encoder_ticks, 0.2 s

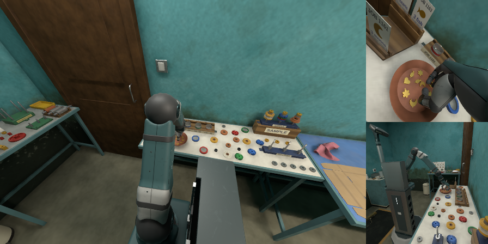R joints 87 28 113 11 0, 101 -525 822, -1 15 -99, 5 -99 -15, 5, tips 18 32 106, 18 63 108, 7 43 74. Torso joints 534. Base. Head -79 39. Camera -44 89 1497, 14 -76 -63, -98 -19 0
3040,2371,3331,2168,2046,5,18,32,106,18,63,108,7,43,74,534,0,0,2048,1145,2495

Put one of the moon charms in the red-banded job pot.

3045,2362,3368,2072,2047,5,18,32,106,18,62,108,6,43,75,534,0,0,2048,1146,2495
